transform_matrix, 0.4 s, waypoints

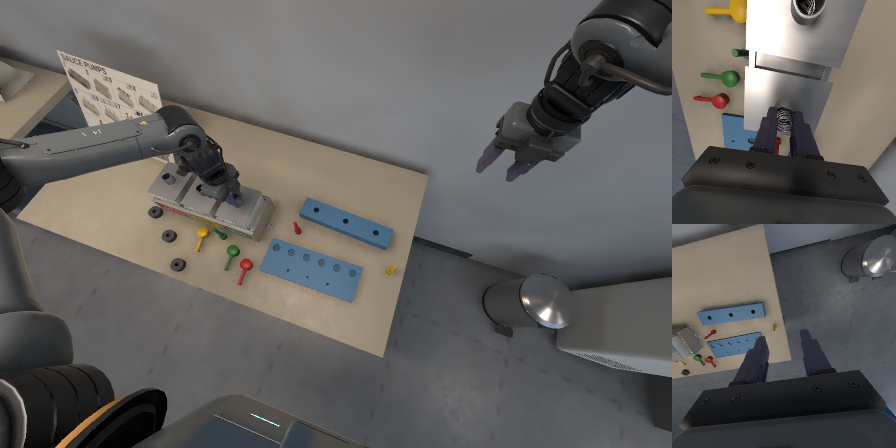R 570 -180 459, 1 0 -100, -2 -100 0, 46. L 451 427 173, 0 0 -100, 100 0 0, 22. Base. Head 19 69. Camera 213 18 868, 34 12 -93, 32 -95 0
right matrix: 1.000 -0.017 0.005 0.570 -0.017 -1.000 0.002 -0.180 0.005 -0.002 -1.000 0.459; gripper: 0.046
left matrix: 0.005 1.000 0.002 0.451 1.000 -0.005 -0.001 0.427 -0.001 0.002 -1.000 0.173; gripper: 0.022
base: 0.000 0.000 0.000
head: 0.330 1.198

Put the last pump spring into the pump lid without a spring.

left gripper: 0.033
head: 0.329 1.195
